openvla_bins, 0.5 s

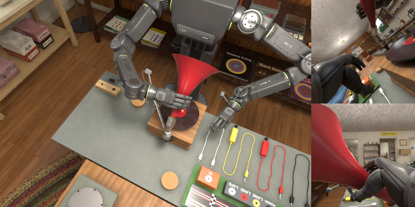R 108 -30 804, 79 5 61, 56 34 -76, 70, tips 12 -2 104, 18 80 105, 3 80 105, -10 81 102, -23 81 89. L 274 111 925, -43 80 42, 50 -18 85, 52, tips 13 -7 105, 20 -72 106, 5 -71 105, -8 -34 56, -18 -33 50. Base. Camera 989, 3 -52 -85

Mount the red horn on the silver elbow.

101 127 107 128 128 128 223 128 128 128 128 128 128 128 128 128 128 128 128 128 128 128 128 128 128 128 128 128 164 128 128 128 128 128 128 128 128 128 128 128 128 128 128 128 128 128 128
